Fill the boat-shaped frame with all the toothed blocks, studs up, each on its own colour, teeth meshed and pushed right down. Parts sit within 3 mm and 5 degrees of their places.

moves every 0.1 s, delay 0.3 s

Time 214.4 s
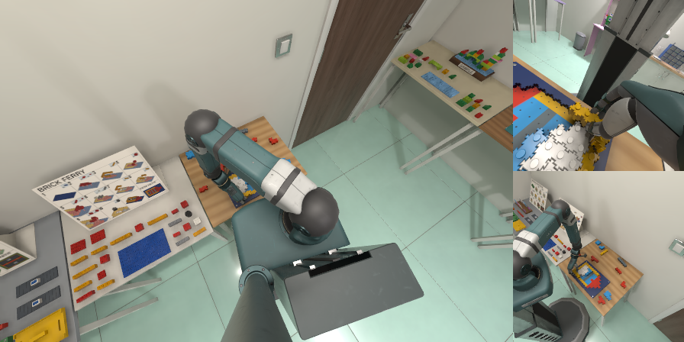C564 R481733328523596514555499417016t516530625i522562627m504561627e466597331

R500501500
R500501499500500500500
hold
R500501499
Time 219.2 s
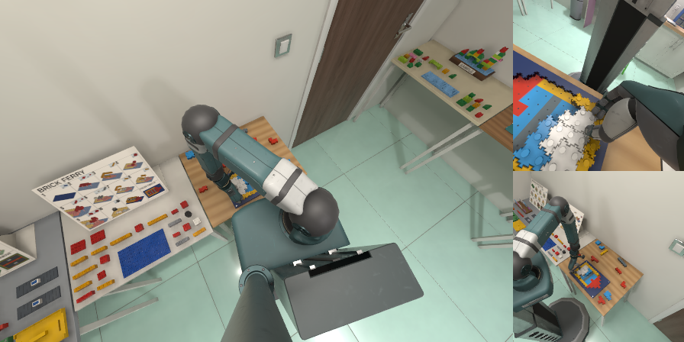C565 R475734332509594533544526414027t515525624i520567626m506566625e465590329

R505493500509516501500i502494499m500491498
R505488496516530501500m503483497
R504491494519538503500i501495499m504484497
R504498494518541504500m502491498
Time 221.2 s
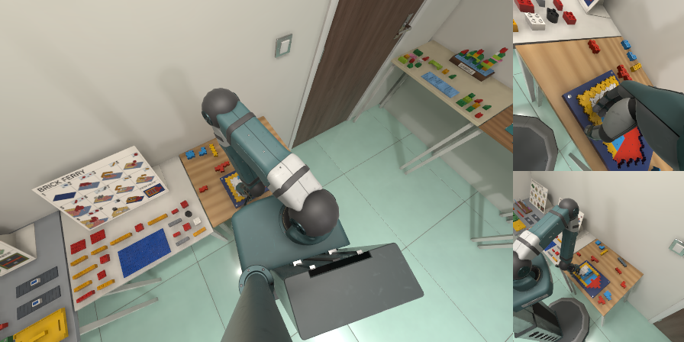C564 R487731327516597484434522572029t515525624i521569625m504569625e477592343

R500509500
R501509500
R501508499
Rm500505503
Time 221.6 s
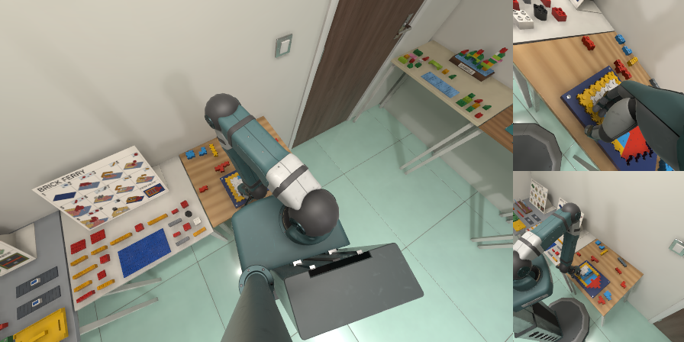C564 R487734327514598484435521573028t515525624i521568625m504566623e477596344

Ri500502501
Ri499503501m500507504
R502505498t500494500i499510501m500515504
R502498498t500493500i499513501m500519504
R500490500i500515501m500520504
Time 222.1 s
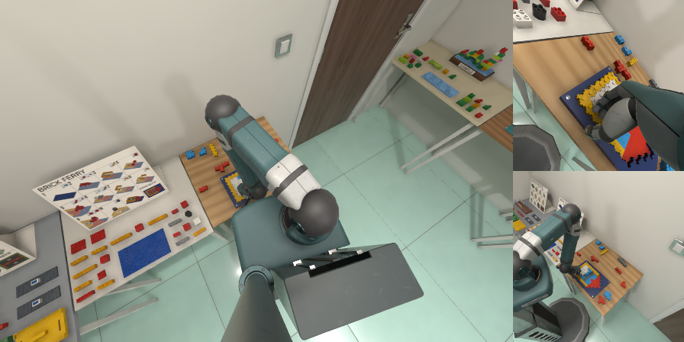C564 R487735328513598485435520573026t515525624i521567625m504565623e477597344

R492491509i500509500m500518503
R483495518i500499500m500502500
R471498531m500494499
R462499542i500495500m500491499
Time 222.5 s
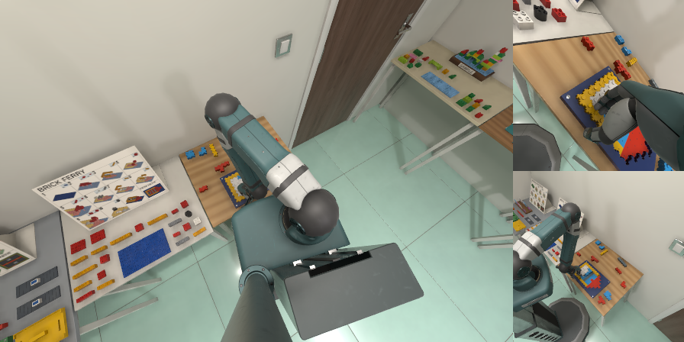C564 R487732327514598484435521573047t515518624i521580626m504582627e478592343

R458499547m500494499
R457498548500499500500
R457498547
R457498547500500500500
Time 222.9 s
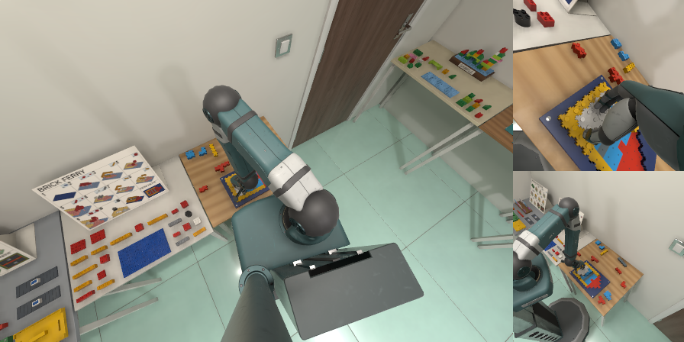C564 R474731342515598484435522573045t515518624i521577626m504578626e478586342

R457499547
R457499548
R457499547
R458499547
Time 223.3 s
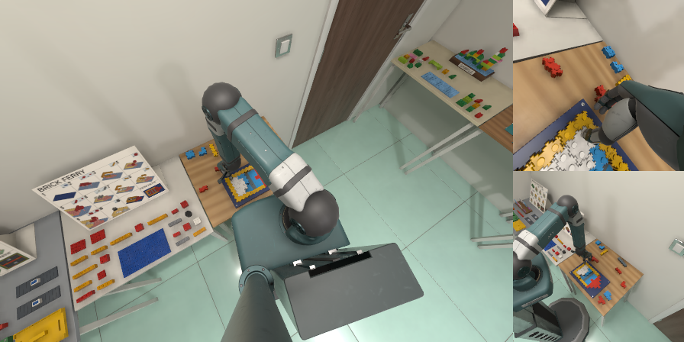C564 R456731362515597483435523573043t515518624i521576626m504576625e478586342

R457499547
R459498545
R467498536
R477499526
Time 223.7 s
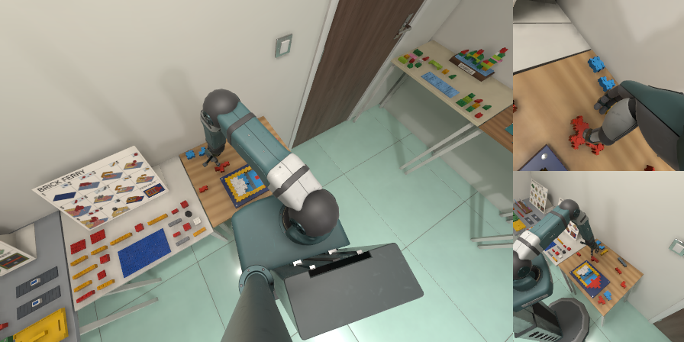C564 R438730382516597483435523572043t515518624i521576626m504576625e477595343

R488500514
R496500505
hold
hold
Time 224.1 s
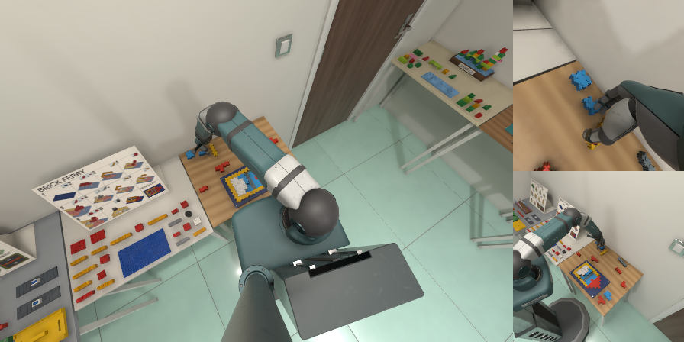C564 R425730395516597483435523572043t515518624i521576626m504576625e476605344

hold
hold
hold
R499506499
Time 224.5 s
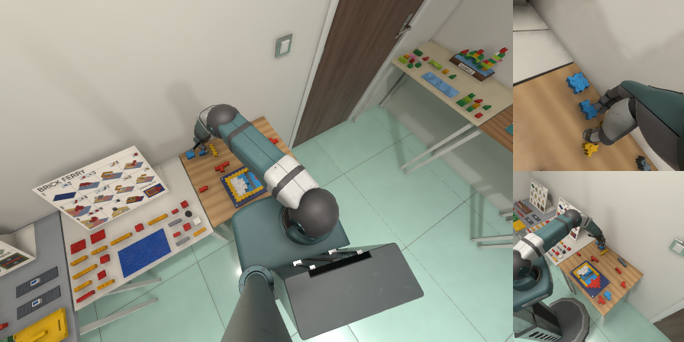C564 R425730396515597484435522573043t515518624i521576626m504576625e476605344

R498513499
R499514499
R500510500500500500500
R501506499
R503502497
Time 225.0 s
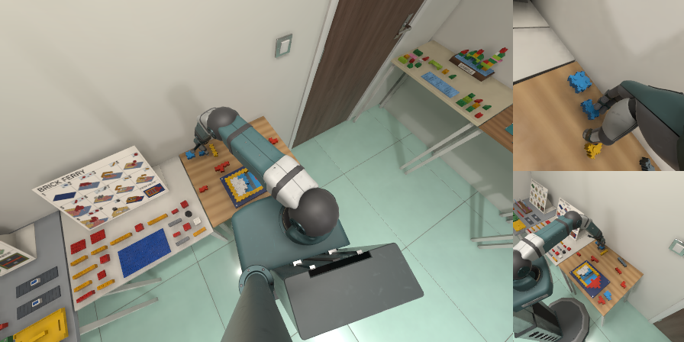C564 R424734396515597483435522572043t515518624i521576626m504576625e476609344

R507502492
R511502489i501501500
R512501487
R512501489
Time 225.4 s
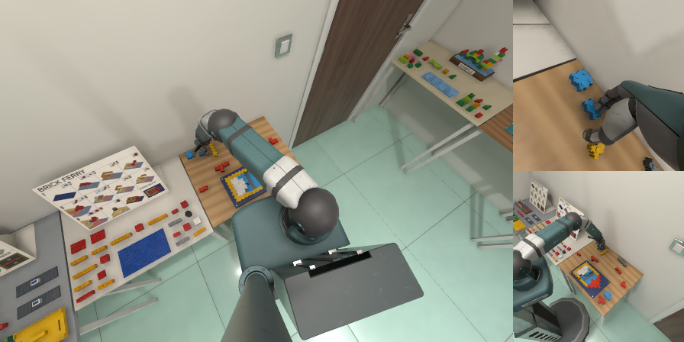C564 R425735395515598484435522573043t515518624i521576626m504576625e476608344

R507501493
hold
hold
hold
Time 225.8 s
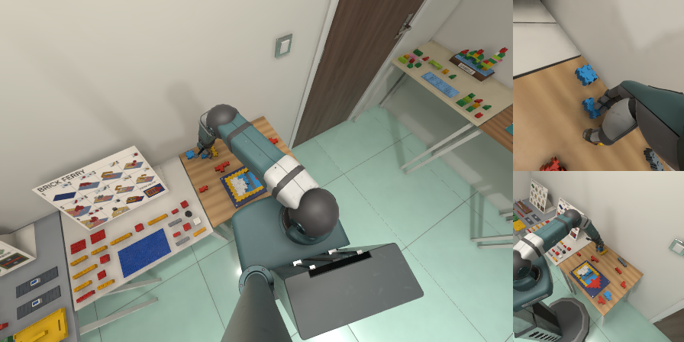C564 R429735390515598484435522573044t515518624i522577625m504576625e476604344

R500491501500502501500t500495500i499506500m500505500
R499482503501504504500i499507500
R494480509505511511500i500505500
R491486514507516518500i500501500
R492501514506515517500i500499500
